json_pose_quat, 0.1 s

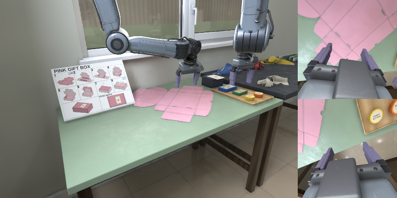R 487 -263 153, 0 0 -100, 63 -78 0, 94. L 392 7 152, 22 17 -96, 62 -78 1, 94. Base. Camera -544 -221 446, 83 41 -37, 43 -90 -6
{"right": {"position": [0.487, -0.263, 0.153], "rotation": [0.001, 0.943, 0.333, 0.001], "gripper": 0.094}, "left": {"position": [0.392, 0.007, 0.152], "rotation": [0.044, -0.934, -0.328, -0.133], "gripper": 0.094}, "base": [0.000, 0.000, 0.000]}

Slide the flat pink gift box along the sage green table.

{"right": {"position": [0.488, -0.264, 0.153], "rotation": [0.001, 0.943, 0.333, 0.002]}, "base": [0.000, -0.046, 0.129]}
